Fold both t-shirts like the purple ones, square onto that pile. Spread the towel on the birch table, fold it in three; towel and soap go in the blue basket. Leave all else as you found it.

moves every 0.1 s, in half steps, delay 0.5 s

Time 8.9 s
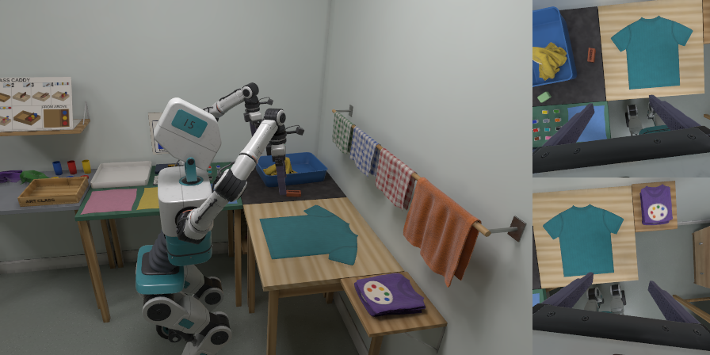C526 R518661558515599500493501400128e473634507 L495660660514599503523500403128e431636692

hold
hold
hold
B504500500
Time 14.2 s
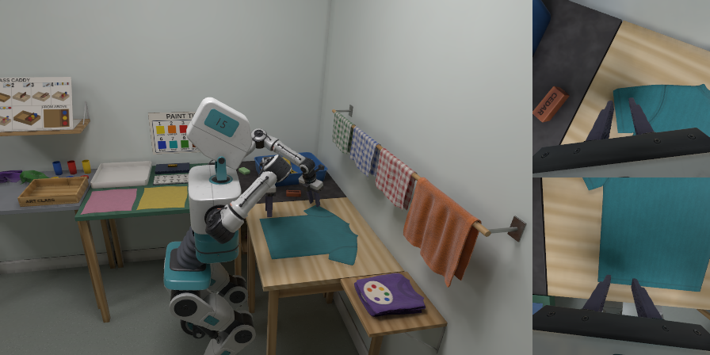C526 R508739635502600499514499401048e514647565 L572750679525594523568500427036e494666702

R481538537498496501500
R486526527e501528528
Re516536507
Re525542495
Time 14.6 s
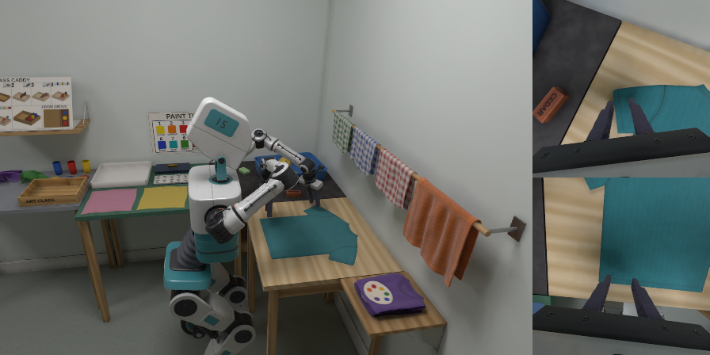C526 R507740636502600500514500401048e521656565 L572750679525594523568500426036e494666702

Re523548496
R497504503500500500497e518548500
R493514514e509546511
R488522520501498502500
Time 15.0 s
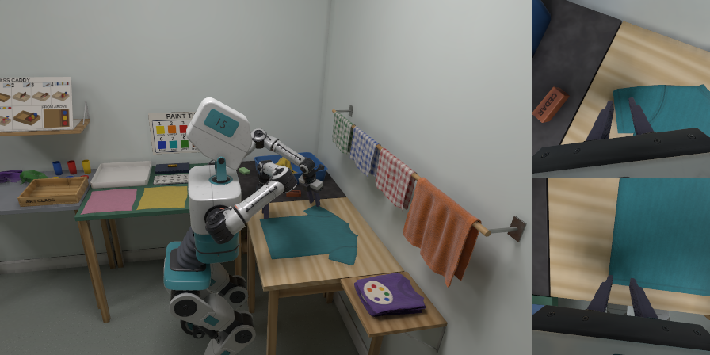C526 R503748644501600499517499401039e521663573 L572750679525594523568500426036e494666702

R492516515
hold
hold
hold
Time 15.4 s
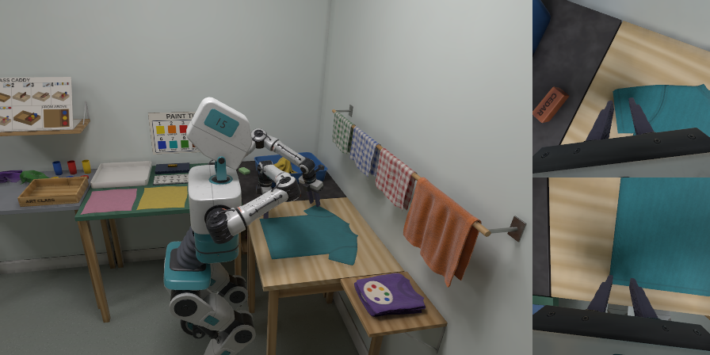C526 R503748644500600500517500401039e526673573 L572750679525594523568500426036e494666702

hold
R502508499500500500497 L502510496
R503518497500500500494 L502520490
R503524497 L504524489
